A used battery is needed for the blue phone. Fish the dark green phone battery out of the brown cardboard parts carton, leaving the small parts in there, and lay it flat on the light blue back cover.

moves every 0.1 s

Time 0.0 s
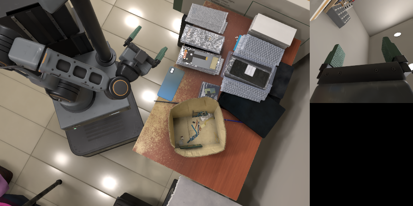C578 R496724352553507584423463552094e393693333

R500500500500500500470
R501501499498499499500
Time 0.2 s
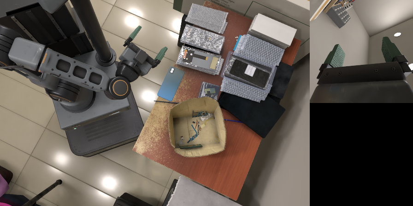C578 R496724352553507585422464552094e393693333

R503504496495497499460
R506508492490494497460
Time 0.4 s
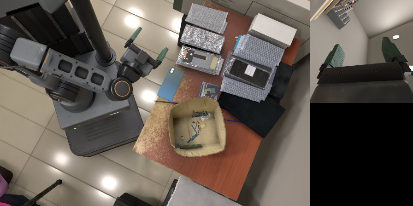C578 R497725351551510586421467551094e395692333

R508512488485491496460
R510515485481488494500
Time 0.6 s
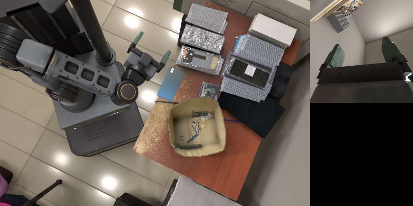C578 R499728348545519587416476549094e400691332

R512517483479485493500
R513519482478483493460
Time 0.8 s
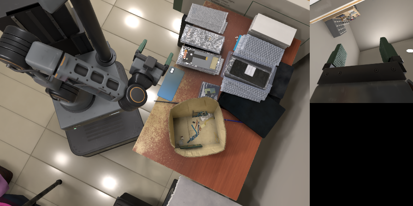C578 R502732345536531588410488541079e407690330

R513519481478482493460
R512519480478482493460
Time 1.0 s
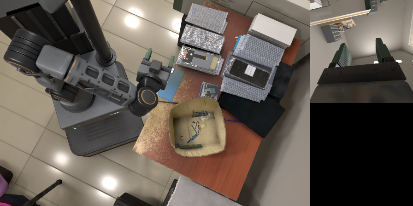C578 R504736340526544586404499530061e414689327

R512518480479481494460
R513518480480480494465
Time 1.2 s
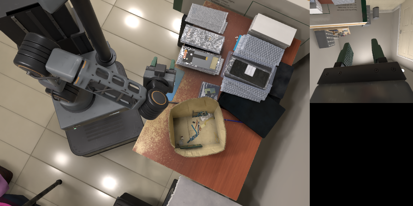C578 R507740336516556581401507515043e421689325

R513519480480480494500
R513519479481480494500
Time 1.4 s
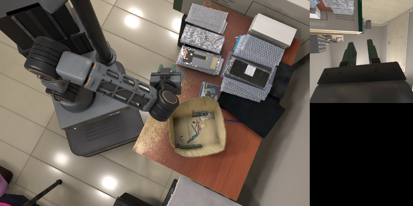C578 R510744332508567574401512499025e427690322

R513518479482479495500
R513518479482478496500
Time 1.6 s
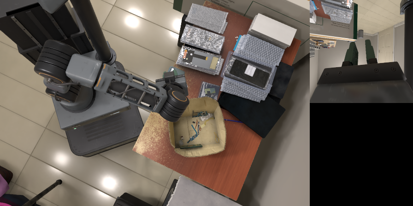C578 R513748327499576565403514481022e434691321

R513518478482477497500
R513517478482477497500
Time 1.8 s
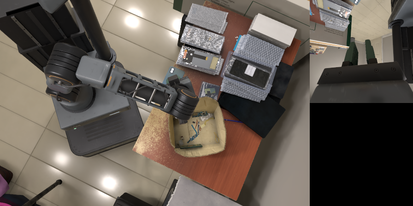C578 R516752322490584553408513463022e440693319

R514518478483477498500
R513517478484477499500
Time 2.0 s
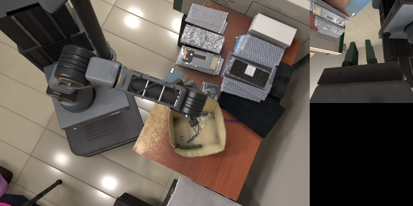C578 R519755317484590540416508447022e445695319

R513517477484476500500
R514516477484476500500
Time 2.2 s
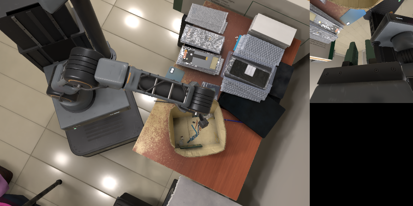C578 R521759312477594526427501432022e450698318

R514516477484477501500
R514516477484477503500
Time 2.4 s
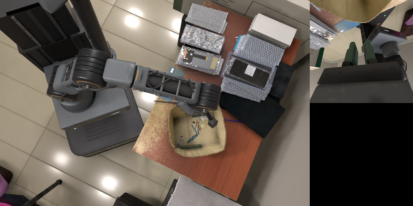C578 R525762307473596510439491421022e455700319

R514516477485477504500
R515516477485477504500
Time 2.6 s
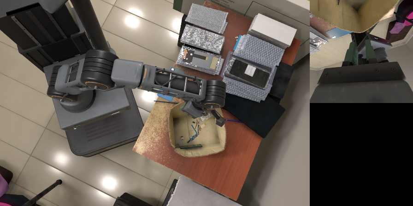C578 R528766302470595495454480413022e460703319

R515515477485477505500
R514515478485478506500
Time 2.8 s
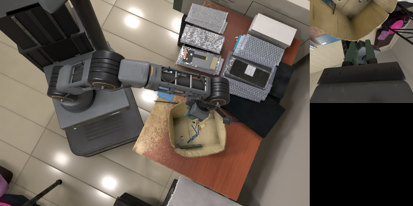C578 R531769298468592479470469410022e464706320

R514516477485479507500
R514522476486480508500
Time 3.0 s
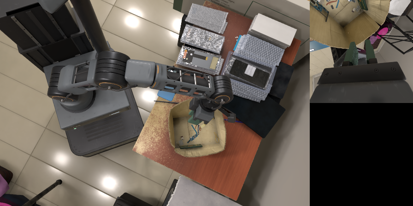C578 R534772293467587464486458410022e468709320

R514531475486481508500
R512541477489484506500
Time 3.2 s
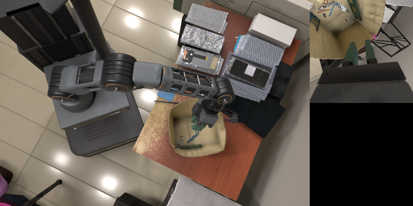C578 R537780287468581451500449414022e472713321

R508548481492489504500
R504551484496494502500
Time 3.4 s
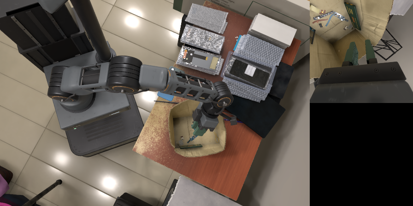C578 R539790283469578445508445417022e476718320

R502549488
R500538492
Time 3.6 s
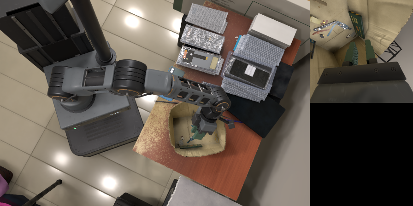C578 R539800281469578445509445417022e479722319

R500525495
R500513497
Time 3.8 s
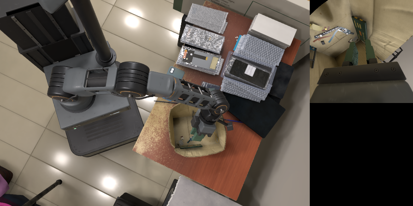C578 R539805280469578445509445417022e481725318

hold
hold
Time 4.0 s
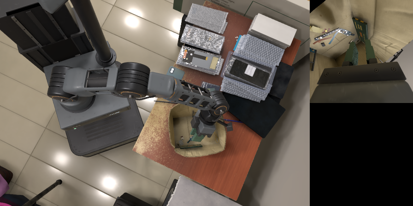C578 R539805280470578445508444417022e482725318

hold
hold
R500503496499500500500
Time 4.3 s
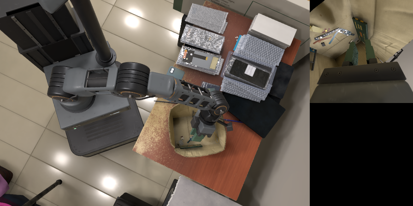C578 R539805280470578445508445417022e482725318

R500506491499501500500
R500507489
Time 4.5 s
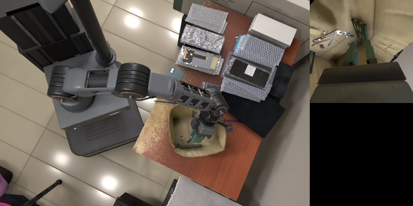C578 R539806278469577444508444418022e482726317

R501507489500501500500
R501507489500502500500
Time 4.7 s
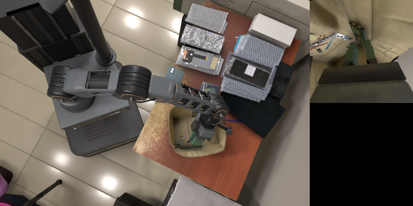C578 R540808276469577445507444418022e483728316

R501507489
R500506494
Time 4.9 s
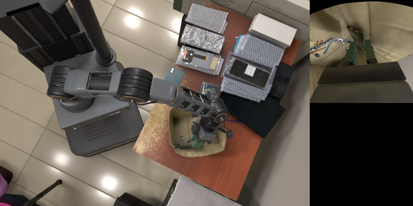C578 R540809273468577445506444417022e484729315

R500505500
R500504502
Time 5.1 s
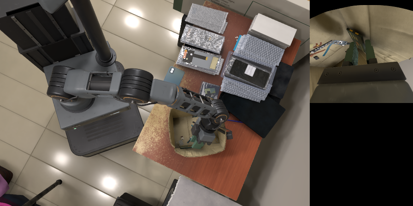C578 R540810273468577445506444417022e484730314

R500504501
R499502502
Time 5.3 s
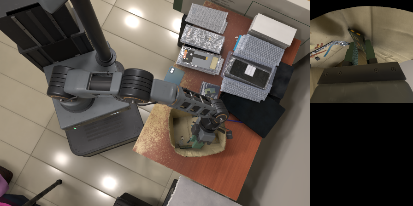C578 R540811273468577445506444418022e484730314

R499502503
R499502505
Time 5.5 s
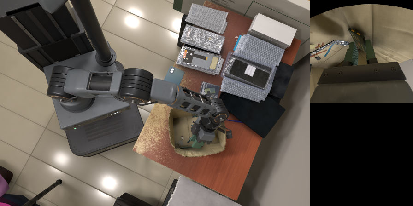C578 R540811274468577445506443418022e484730315

R499502506
R499502507
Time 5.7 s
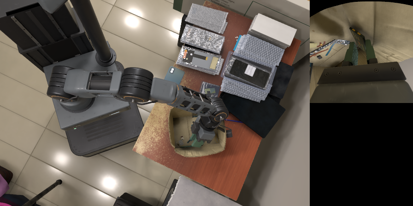C578 R540811275468577445506443418023e484730315

R499502506
R499502505
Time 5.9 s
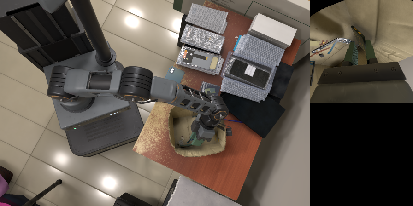C578 R540811277468577445506443418022e484730316

R499501504
R499500502
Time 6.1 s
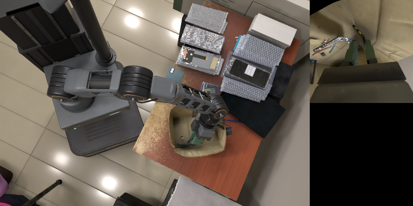C578 R540811277468577445506443418022e484729316

R499498500
R500499497
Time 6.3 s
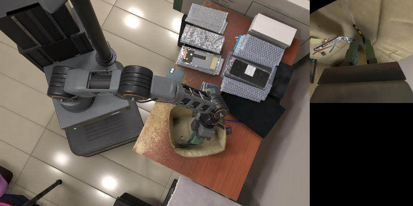C578 R540810278468577445506444418022e484729317

R500500494
hold
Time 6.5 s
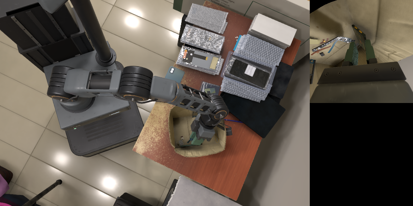C578 R540811276468577445506444418022e484729316

hold
hold
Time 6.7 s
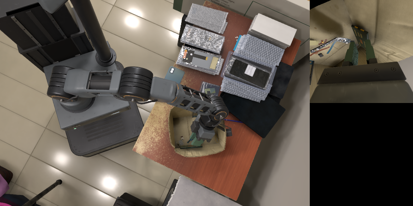C578 R540811276468577445506444417022e484729316

R501499497500501500500
R501499493
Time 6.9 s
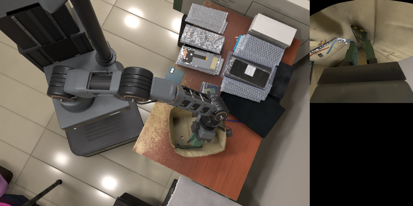C578 R540810275468577445505444417022e484730315

R501499492500502500500
R501499493
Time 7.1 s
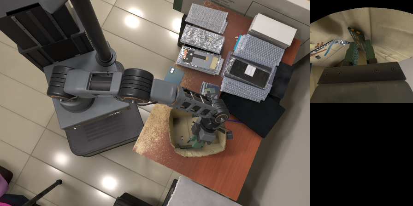C578 R540810273467577446504444417022e484730315

R501502496500501500500
R500504499
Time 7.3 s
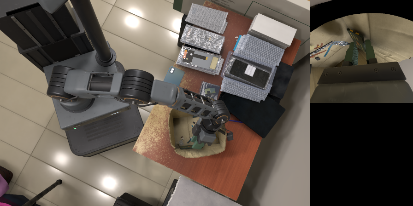C578 R540811273467577446504444417022e484731314

R499505501
R499504502
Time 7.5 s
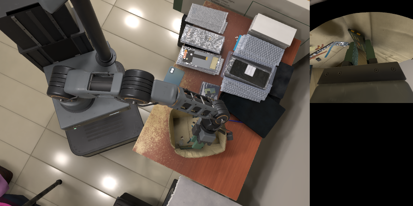C578 R540811273467577446504444418022e485731314

R499504502
R499503503
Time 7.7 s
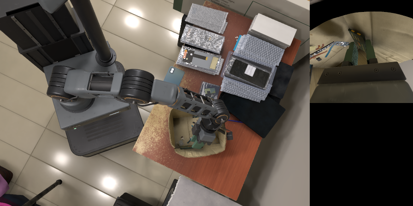C578 R540811273467577445504443418023e485731314

R499503505
R499503507
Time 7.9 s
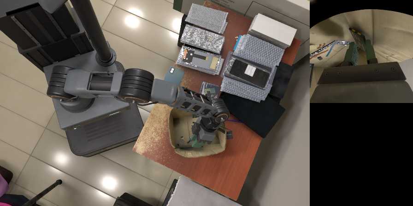C578 R540811274467577445504443418023e485731315

R499503507
R499503507
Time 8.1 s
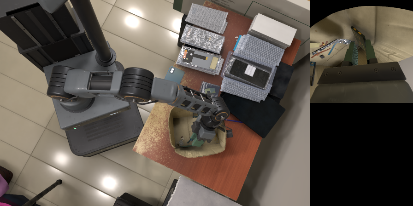C578 R540811276467577445504443418023e484731315

R499503506
R499503505
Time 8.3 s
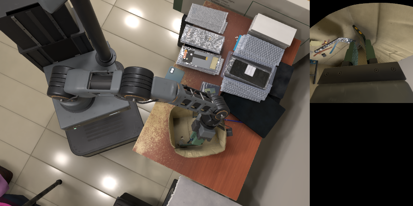C578 R540811277467577445504443418022e484730316

R499501503
R499499500
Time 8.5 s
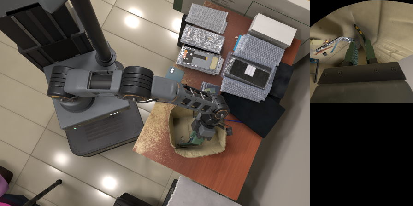C578 R540811278467577446504443418022e484730316

R500500496
R500500494
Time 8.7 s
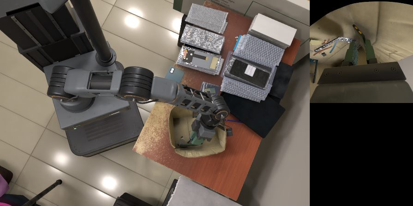C578 R540811277467577446504444417022e484730316

R500501496
hold
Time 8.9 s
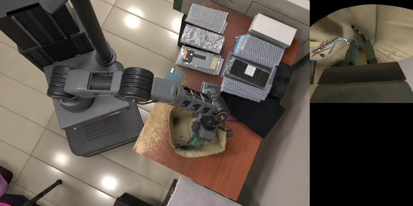C578 R540811276467577446504444417022e484730316

hold
R499501501
R499501503
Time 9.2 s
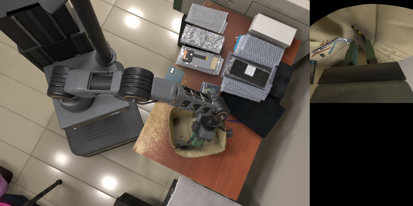C578 R540811276467577446504444417022e484730316

R499501505
R500501505
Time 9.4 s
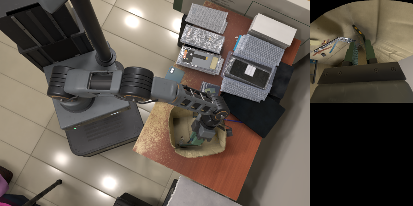C578 R540811277467577446504444417022e484730316

R500500504
R500499501
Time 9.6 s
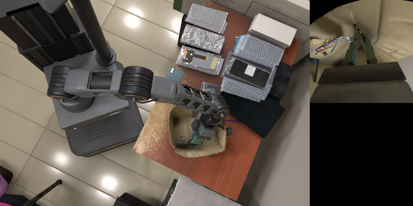C578 R540811278467577446504444417022e484730316

R500499496
R500499493
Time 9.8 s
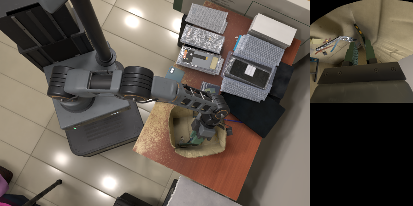C578 R540810277467577446504444417022e484730316

R500500494
hold
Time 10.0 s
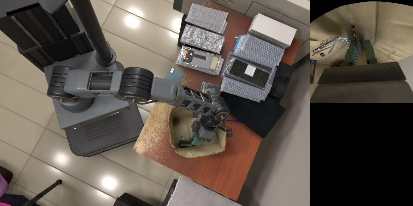C578 R540810276467577446504444417022e484730315

hold
hold
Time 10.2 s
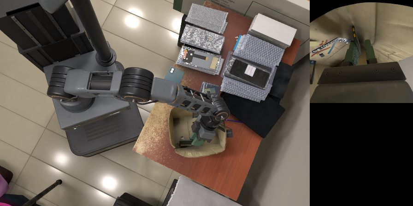C578 R540810276467577446504444417022e484730315

R500502501
R500505501500500500494
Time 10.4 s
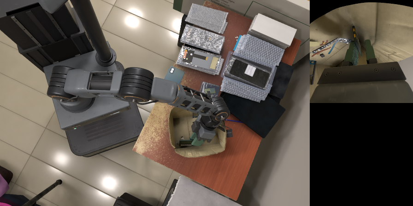C578 R540811276467577446504444417022e484730315

R500508503
R500507505
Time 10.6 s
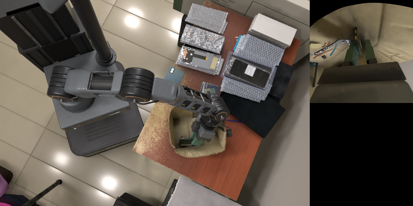C578 R540813277466577446504444417017e485731316

R499504504
hold
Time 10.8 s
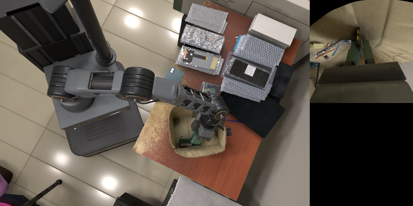C578 R540814278467577446504444417016e485732316

R500500500
R500500500500500500484
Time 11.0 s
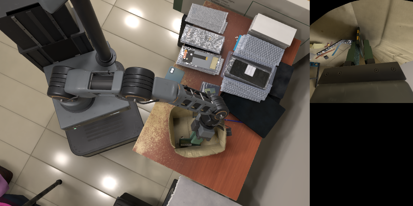C578 R540814278467577446504444417012e485732316

R500500500
hold
